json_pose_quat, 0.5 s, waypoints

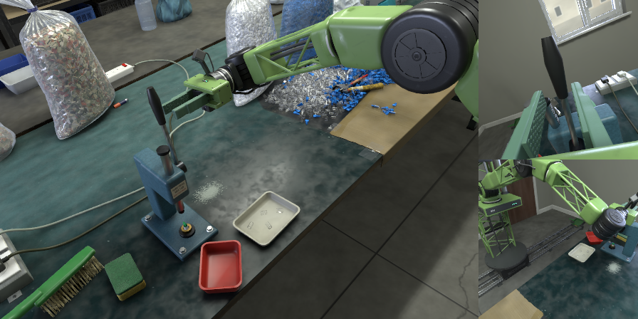R 1138 222 331, 0 100 -1, 99 0 -13, 35. Base. Camera 524 546 753, 59 -48 -65, -69 -72 -10
{"arm": {"position": [1.138, 0.222, 0.331], "rotation": [0.529, -0.534, -0.469, -0.463], "gripper": 0.035}, "base": [0.000, 0.000, 0.000]}

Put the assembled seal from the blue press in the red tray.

{"arm": {"position": [1.097, 0.201, 0.142], "rotation": [0.474, -0.544, -0.523, -0.453], "gripper": 0.031}, "base": [0.000, 0.000, 0.001]}
